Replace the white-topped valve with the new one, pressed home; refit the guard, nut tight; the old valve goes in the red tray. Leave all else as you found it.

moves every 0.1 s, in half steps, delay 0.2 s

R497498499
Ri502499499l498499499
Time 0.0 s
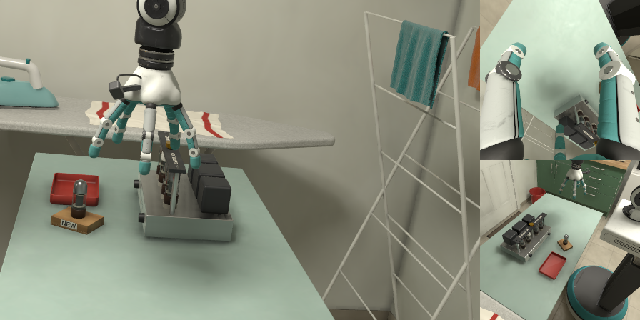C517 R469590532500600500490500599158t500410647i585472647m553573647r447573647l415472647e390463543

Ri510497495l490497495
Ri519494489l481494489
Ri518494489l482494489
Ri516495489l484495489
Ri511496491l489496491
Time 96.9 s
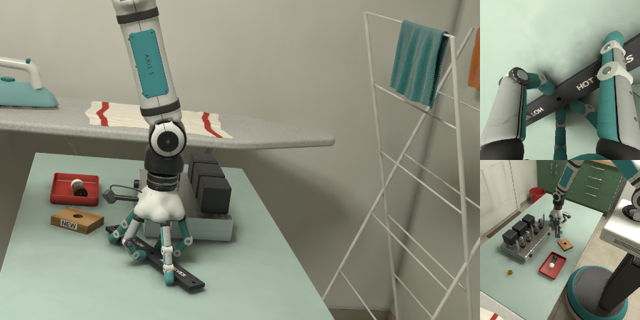C517 R475651561500600500576500565036t500473632i599467640m514521633r486521633l399467640e431497556

R498410501500510500500
R499400503500514500500i501500500m498492495r502492496
R499398512500516500500
R498402525502518499500
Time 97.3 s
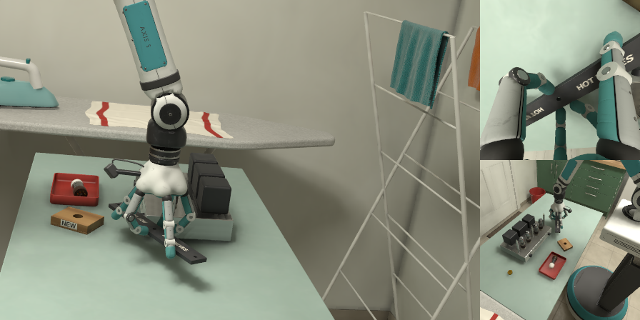C517 R475636561500600500578500562036t500473632i599468641m514521633r486521633l400468640e423486555

R498414545500520500500i499501501m498491495r501492496
R498428563500518500500i497501502
R499444580500518500500i498501501
R497456589502520499500i501500499
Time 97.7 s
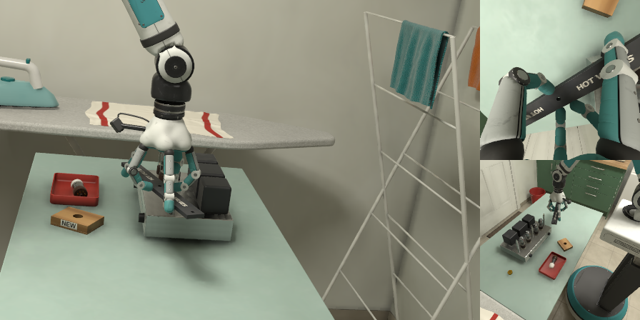C517 R475616567501600500586499551035t500473632i599468640m514521633r486521633l400468640e410475556

R496466594502520499500i499500500m499491495
R495474596502518499500i497501501
R497482600502518499500
R497488600502518499500i496501502
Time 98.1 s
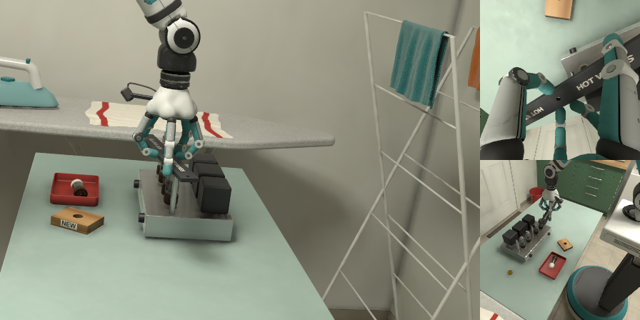C517 R475606586502600500592498538035t500473632i598469641m514521633r486521633l400468640e405472562

R496498598500518500500i495501502
R495510596502516499500
R494520584502512499500
R496522570502506499500
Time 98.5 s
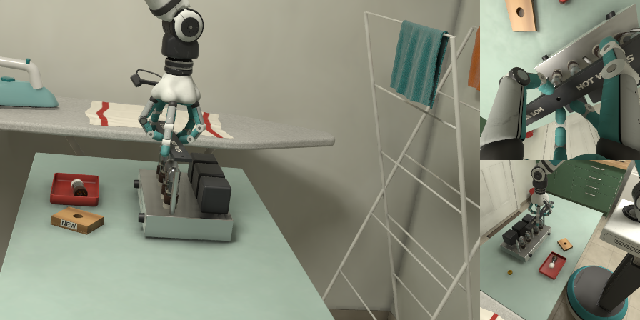C517 R475604608502600499597498525035t500473632i592470644m514521633r486521633l400468640e405475572

R498518549
R497512532502502499500
R498504514
hold
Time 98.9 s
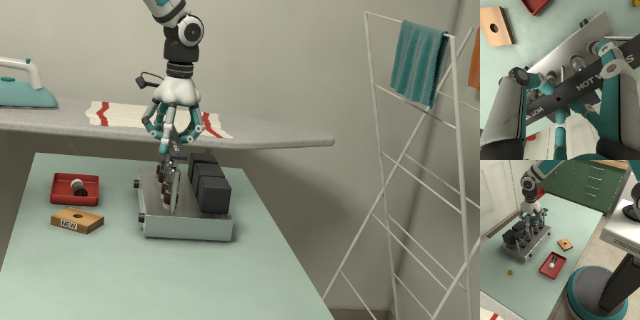C517 R475609624502600499598498519035t500473632i590470644m514521633r486521633l400468640e408481580

hold
R498498496i499501501r500491496
hold
R498502496501498502500
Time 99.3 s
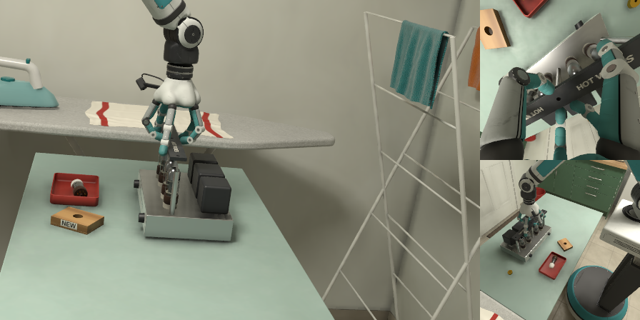C517 R475610626503600500598497518035t500473632i590470644m514521633r486521633l400468640e409482582

R498504496
R498506496
R499506498
R497508499m500491495
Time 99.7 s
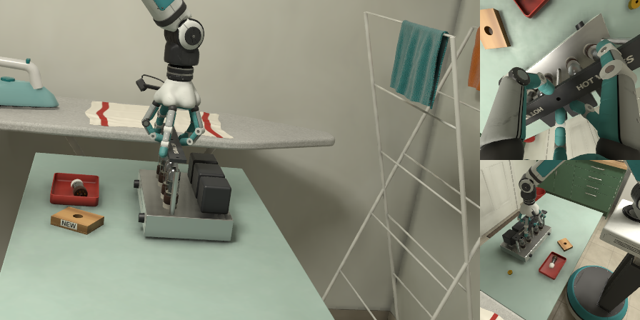C517 R475611626502600500598498519035t500473633i589471645m514521633r486521633l400468640e409483582

R497506499
R497506497501500502500
R498506496
R498508496
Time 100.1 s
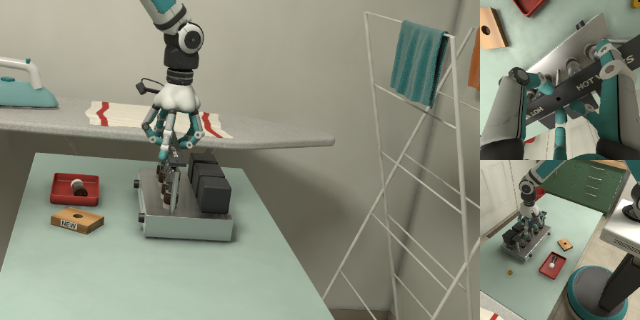C517 R475613626502600500598498519035t500473633i589471645m514521633r486521633l400468640e410483582

R497508497
R497506499
R497506499
hold
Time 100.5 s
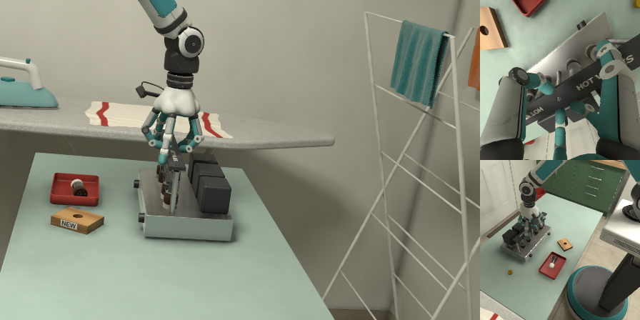C517 R475615626501600500598499519035t500473633i589471645m514521633r486521633l400468640e411485583

hold
R498498496m501490495r499492496
hold
Rt500507497m499494497r501495498
Rt500502499m500497499r500498499
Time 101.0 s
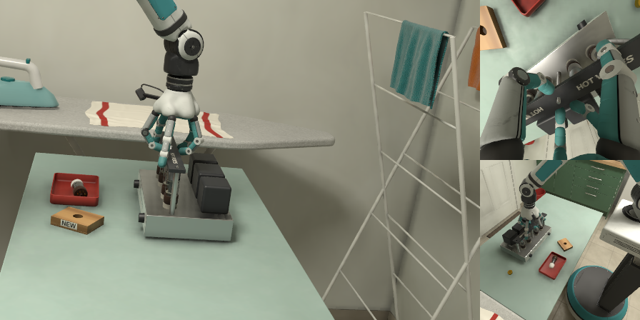C517 R475616626501600500598499519036t500473633i589471645m514521633r486521633l400468640e411485583

Rt500499500m500501500r499500500
Rr499501500
Rt500499500m501501500
Rt500499500m501501500r499501500
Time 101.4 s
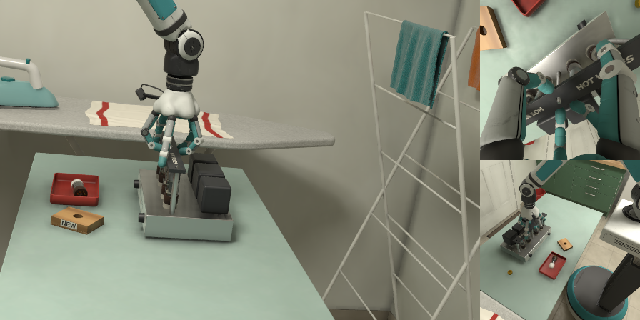C517 R475616626501600500598499519037t500472633i589471645m514522633r485521633l400468640e411485583

Rt500497500m502502500r498503500
Rt500493503i508497496m505506502r495506502l496499497
Rt500494505i515495491m506507505r494507505l492497493
Rt500495505i518494488
Rt500498502m503503503l494498495
Ri510497492
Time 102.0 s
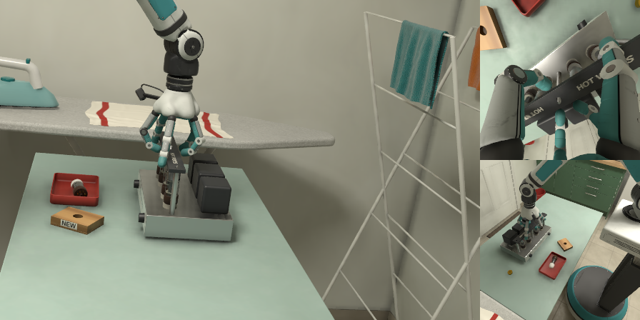C517 R475616626501600500598499519051t500465636i596468642m518527635r481527635l398467639e412485583

hold
Rl491497492
R499496498i502500498l491497492
R499488498
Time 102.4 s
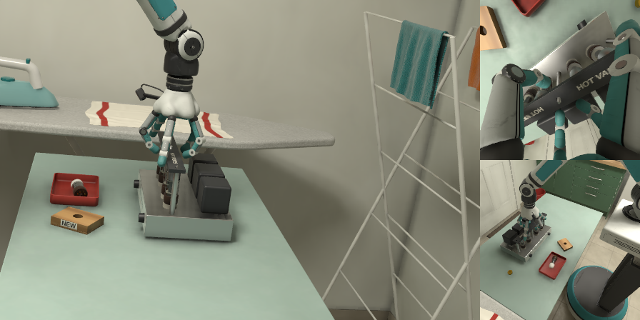C517 R475616626501600500598499519057t500464638i610464631m521530638r479529638l395466636e412485583

R497476499i501500499l497499497
R497464497
R497458497
R498464496
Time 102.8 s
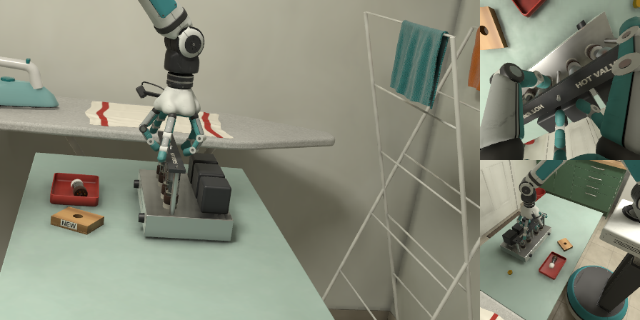C517 R475614626501600500598499519057t500463638i612464629m521530638r479529638l387463629e411484582

R499472498
R499484498
hold
hold
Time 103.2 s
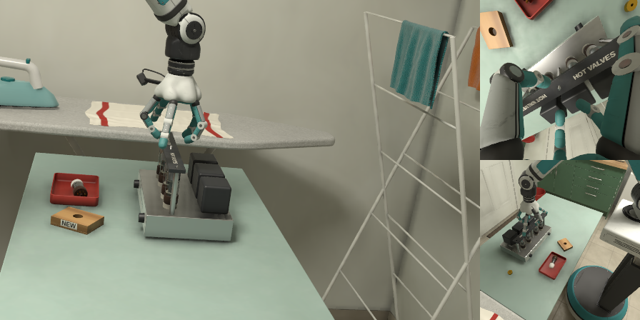C517 R475607626501600500598499519057t500463638i613464629m521530638r479529638l387463629e408481580

hold
Rt500498502m502502502r498502502
Rt500485508m509511508r491512508
Rt500466511m517522510r483523510
Rt500457507m524532507r476533507
Rt500464501m521529502r479529502
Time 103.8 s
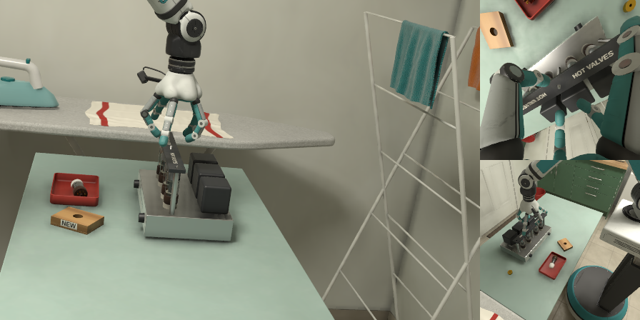C517 R475606626501600500598499519066t500459641i613464629m524533641r476533641l387463629e408481580

Rm514519499r487519499
Rt500492498m508511498r493510498
hold
Rt500499499
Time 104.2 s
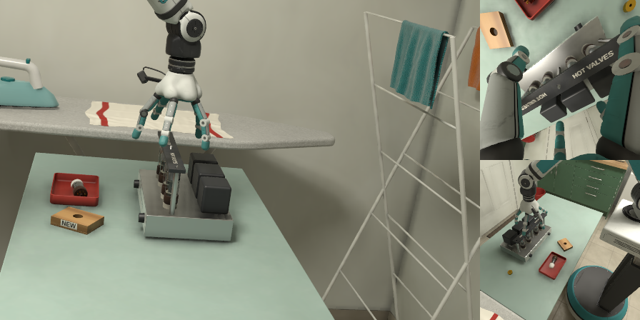C517 R475606626501600500598499519154t500412648i613464629m549567648r451568648l387463629e408481580

R492494501t500506499m498498499r501498499
R482486508t500510500m496494500r504495500
R468474517500496500500t500512500m494493500r505492500
R455462527500490500500t500510500m494492500r506492500
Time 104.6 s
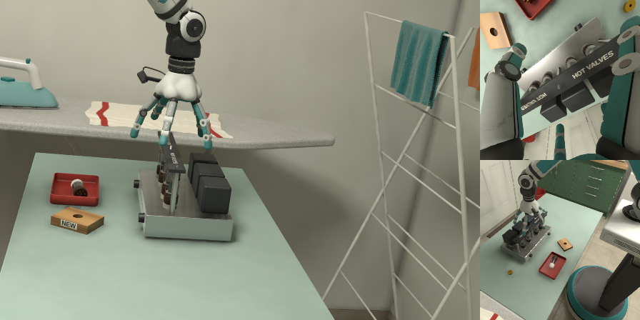C517 R474606626501600500598499519158t500412647i613464629m552572647r448571647l387463629e407480580

R443454535500484500500m494492499r506492499
R434450539500474500500t500504499m494492499r506492499
R435448541500468500500t500504500m494492500r506492500
R440452538500464500500t500505500m494492500r506491500
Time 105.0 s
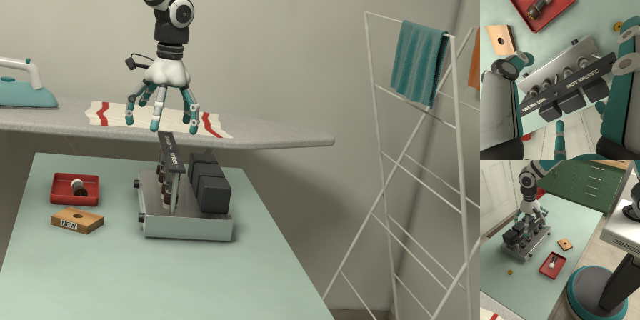C517 R466599633501600500597499526134t500426647i613464629m545561647r456561647l387463629e401476580

R448454539501464502500t500507500m494491500r507491500
R451456542501464502500t500508500m494491500r507491500
R458458548500464500500t500508500m493491500r507491500
R462458552500464500500t500508500m493491500r507491500
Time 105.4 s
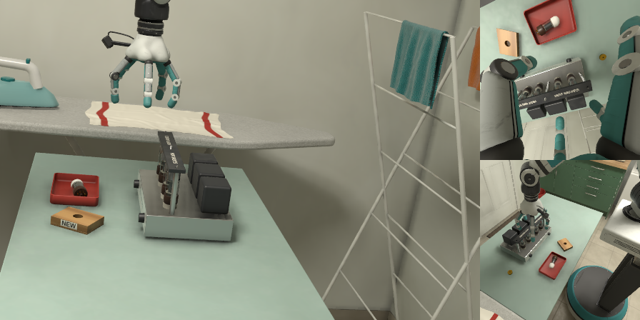C517 R453589642501600500587499550113t500432647i613464629m537551647r463550647l387463629e392471580

R474462558501464502500t500508500m493490500r507490500
R487466563501464502500t500508500m493490500r507490500
R499472566500464500500t500508500m493490500r507490500
R511478568500464500500t500509500m493491500r507491500
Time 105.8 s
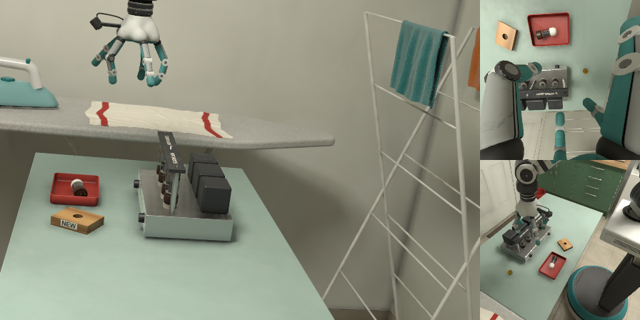C517 R446580654501600501570499571088t500442647i613464629m529541647r472540647l387463629e388471583

R522486569500462500500t500510500m493491500r506491500
R528494566500464500500t500511500m497495500r503495500
R531506563503464501500t500511500m497495500r502496500
R530520561503464501500t500511500
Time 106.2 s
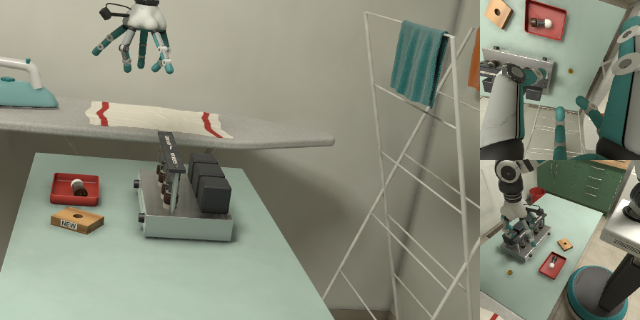C517 R448575669500600500547500588062t500453647i613464629m521529647r480528647l387463629e391477591

R526538552502464499500t500502499m498497499r502497499
R518554540501464497500t500505498i497501503m496495498r504495498l503501503
R512562525501464497500t500503500i500499500m499500500r501500500l499500500
R507568515502464499500t500502500i500499500m499499500r501499500l500500499
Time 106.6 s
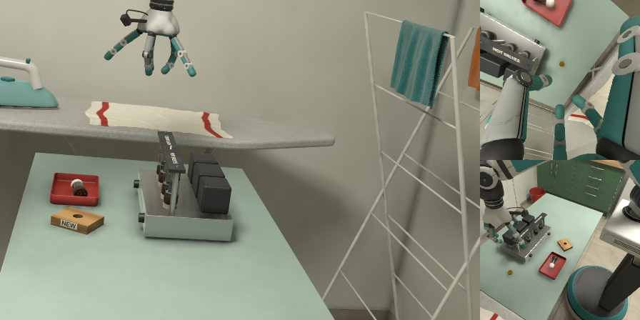C517 R454579681499600501525500597048t500466647i613464629m518525647r481525647l387463629e398489602

R504572509502464499500t500505498i497501503m497496498r502497498l502501501
R502576504500464500500t500501500i501500499m501502500r499502500l499500499
R498582501500464500500i501500499r498503501l498499498
R497592499502468499500t500499502l495498496
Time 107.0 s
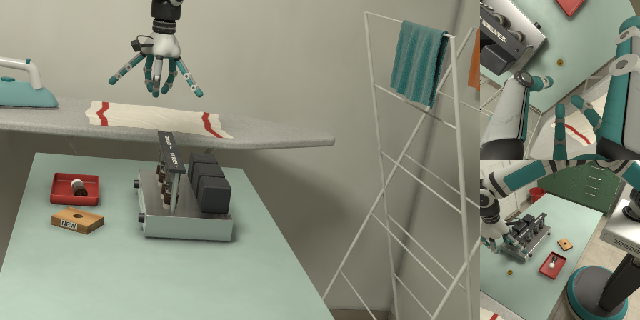C517 R457595687500600500494500600041t500469645i612463630m516522646r484522646l390464632e402499608

R499598498502476499500
R498602496500484500500
R498596496500492500500
R498584496
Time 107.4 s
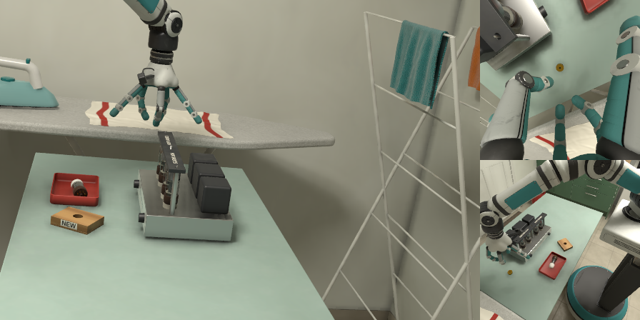C517 R458615688499600500471499596045t500469647i612463629m517525646r482525646l389464631e405508612

R499564498
R497546497
R497524499
R498508496
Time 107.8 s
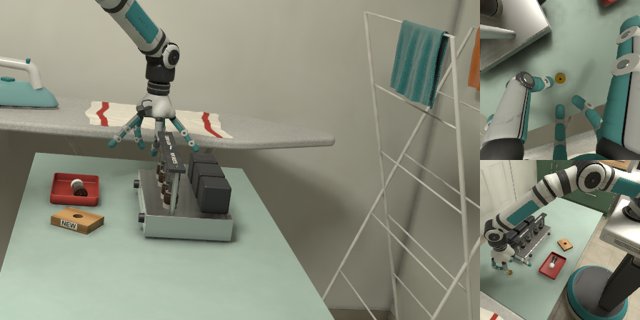C517 R458634687499600500468500595045t500469647i613463629m517525646r482525646l387463629e407519616

hold
hold
hold
R497508499502498499500
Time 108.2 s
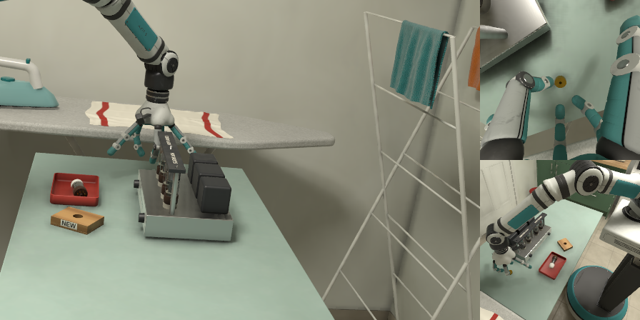C517 R458638687499600500468500595045t500469647i613463629m517525646r482525646l387463629e408521616

R497522499
R495536498499500498500
R496540500499500498500
R497536499
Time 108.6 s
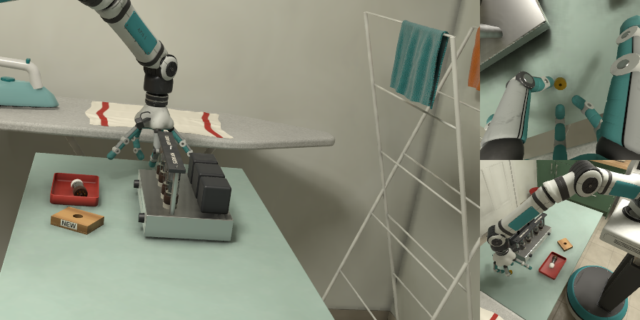C517 R458641687500600501467499594045t500469647i613463629m517525646r482525646l387463629e408523616

R499526498
R498518496
R498510496
R498504496
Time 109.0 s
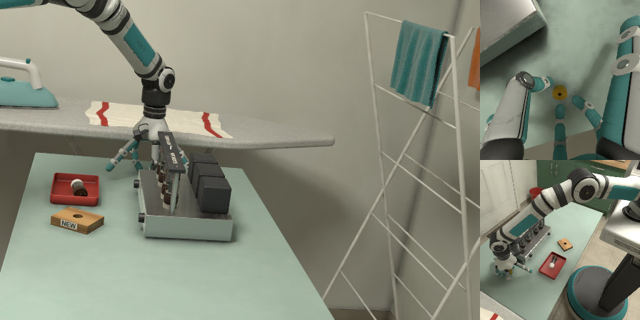C517 R457649688500600500467500594045t500469647i613463629m517525646r482525646l387463629e408529618

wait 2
Rt500502500m500499501r501499500
Rt500505500m498497501r503496500
Rt500505500m498496500
Rt500505500m497495500r503496500
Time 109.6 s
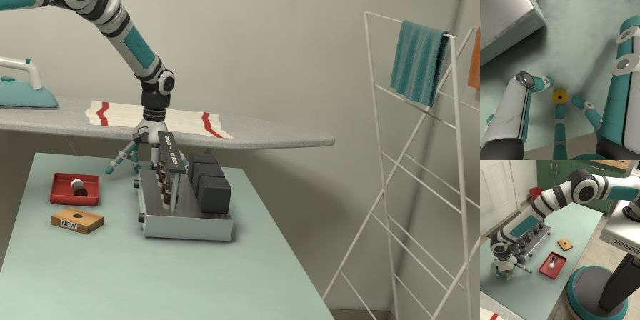C517 R457650687500600500467500594045t500469647i613463629m517525646r482525646l387463629e409530618

Rt500505500m497495500r503496500
Rt500505500m497496500r503496500
Rt500505500m496495500r503496500
Rt500505500m496495500r503496500
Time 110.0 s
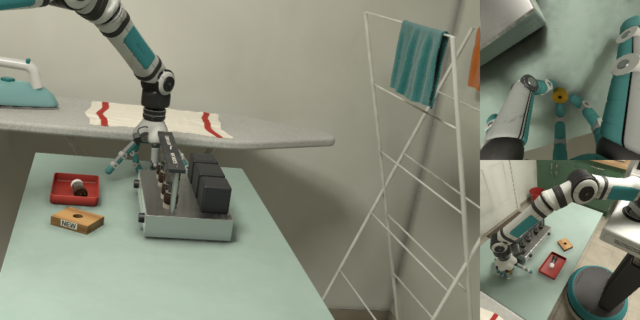C517 R457650688500600500467500594034t500476647i613463629m515521647r485521647l387463629e409530618

Rt500505500m496495500r503496500
Rt500501500m499499500r503495500
Rt500504498m497497498r501498499
Rt500508495i497501503m495493495r503495496l503501503
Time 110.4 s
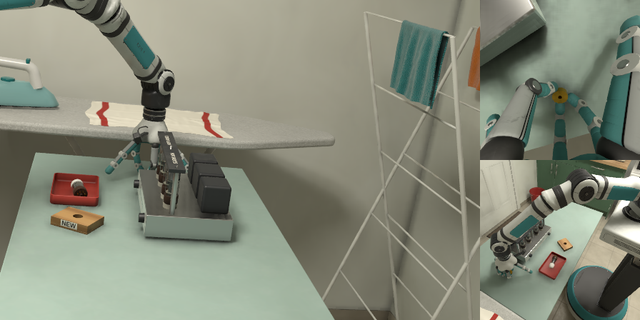C517 R457650688500600500467500594023t500481648i613463629m512516648r489516647l387463629e409530618

Rt500511494i494502505m494491494r505493495l506502505
Rt500509495i494502505m495493496r505495496l506502505
Ri494502505l506502505
Rt500508496i494502505l506502505
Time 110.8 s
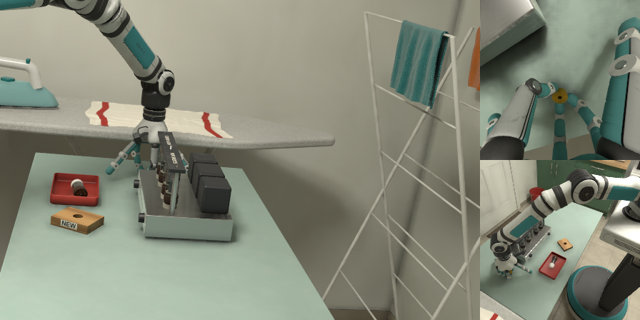C517 R457650687500600500467500594021t500482647i610464632m511515647r489515647l390464631e409530618

Ri494502505l506502505
Ri494502504l506502504
Ri494502504l506502504
R497496499i495502503l506502504
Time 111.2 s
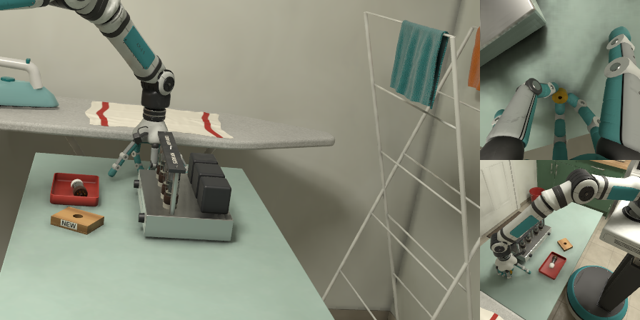C517 R457650687500600500467500594021t500482647i603466638m511515647r489515646l397466637e409530618

R497484499i494502503l507502504
R499468498
R498448496i495502502
R499430494i495502502l503501501
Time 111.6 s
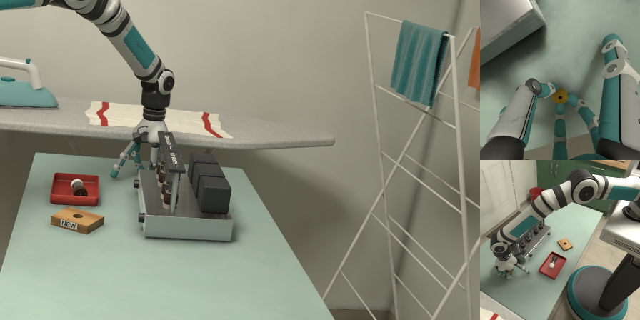C517 R457649688500600500467500594021t500482647i596469642m511515647r489515646l404469642e408529618

R501414488500502500500
R505406478l503501501
R507404468500504500500
R510406460500504500500
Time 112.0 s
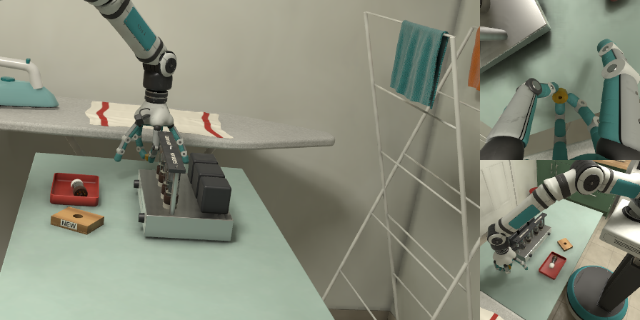C517 R458636687500600501468500595021t500482647i590471644m511515647r489515646l409470644e407518615

R512410453500504500500t500509495m495492495r505494496
R514414448498504501500m494491495
R516424438498504501500t500511495r506493496
R520436427500504500500m493491494
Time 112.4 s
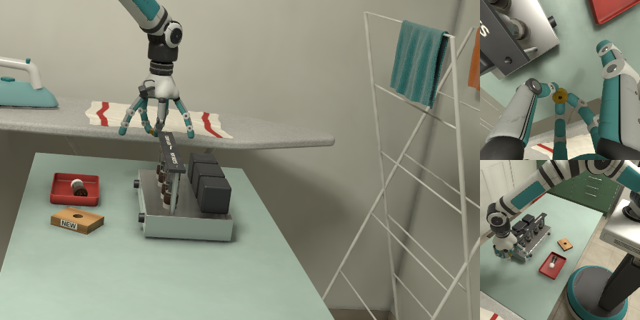C517 R460616679501600501470499595021t500482647i589471645m511515647r489515646l411471645e405502608

R522454418500504500500
R525472410498504501500t500511494r506492495
R525490405498504501500
R526502403500504500500
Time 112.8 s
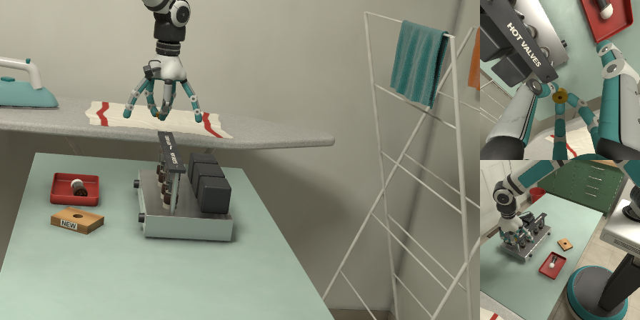C517 R464603664501600501473499596021t500482647i589471645m511515647r489515646l411471645e404489597

R525510405500504500500
R524514408498504501500
R522514418
R519510430499502498500
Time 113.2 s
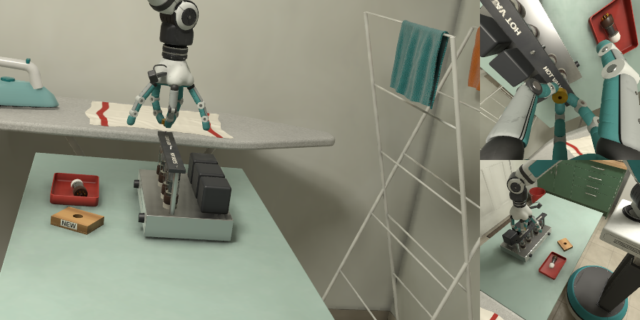C517 R470603643500600501476499597020t500483647i589471645m511515647r489515646l411471645e405483587

R512506449
R508504464
hold
R499498494
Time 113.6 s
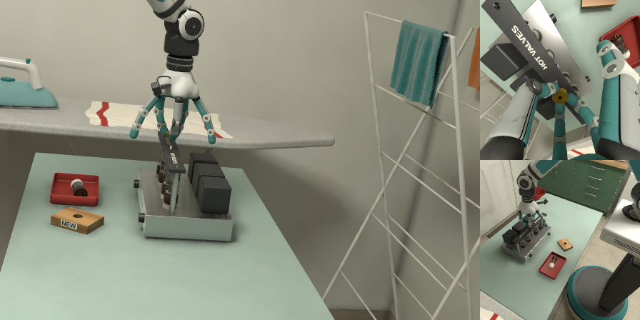C517 R474606628500600501478499597020t500483647i589471645m511515647r489515646l411471645e407481581

hold
hold
R498504496
R498510495498500501500
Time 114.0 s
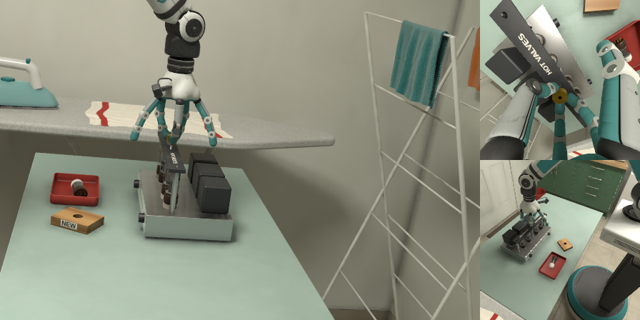C517 R474606626501600500478500597020t500483647i589471645m511515647r489515646l411471645e407480580

R497508497
R497504499
R498504496m494490494r507493495
R498504496
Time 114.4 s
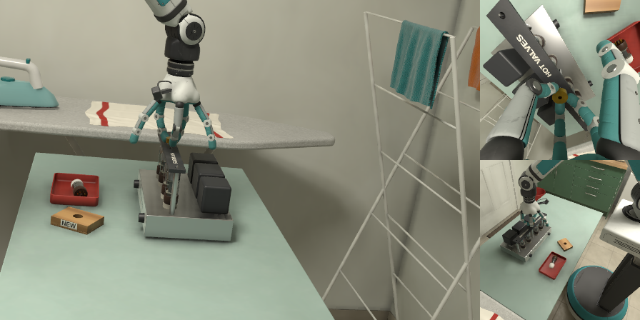C517 R474608626500600500478500597020t500483647i589471645m511515647r489515646l411471645e408481581

R499504498
R497504499
hold
hold
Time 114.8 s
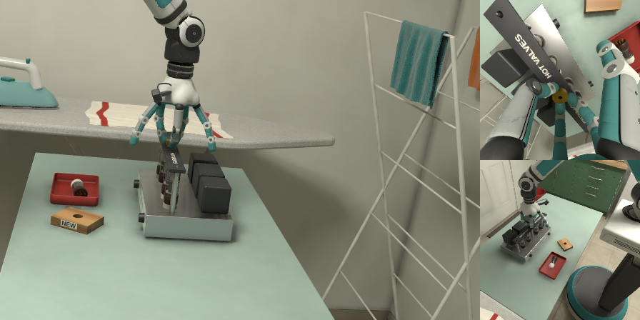C517 R474609626500600500478500597020t500483647i589471645m511515647r490515646l411471645e409482581

hold
R497498497500542500500
R498498496500586500500
R498498496500604500500
R497496497502604499500
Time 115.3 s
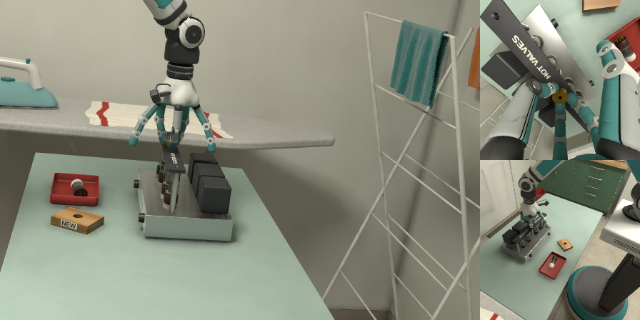C517 R474610626500600500489500599021t500483647i589471645m511515647r490515646l411471645e409482581

R497496497502604499500
R497496497500604500500
R498496496500604500500
R499496498500604500500m492491494
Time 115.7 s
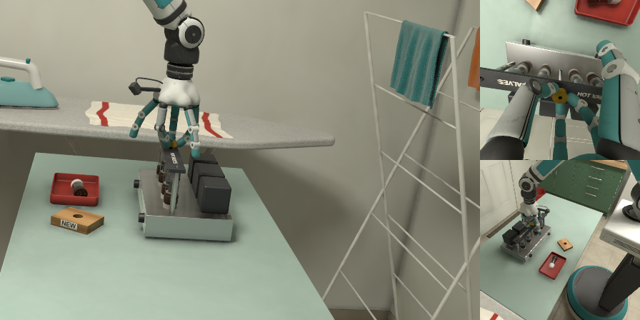C517 R474609626500600500562500578021t500483646i589471645m512515647r490516646l411471645e409482581

R497496499500604500500
R497496499500604500500
R498496496500604500500
R498496496500604500500
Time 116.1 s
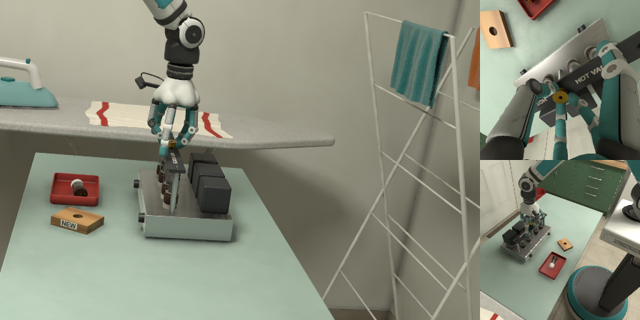C517 R474610626500600499599500512021t500483646i589471645m512515647r490516646l411471645e409482581

R498496496502604499500
R498496496502604499500m491491494r504491495
R498496496500604500500
R498496496498604501500
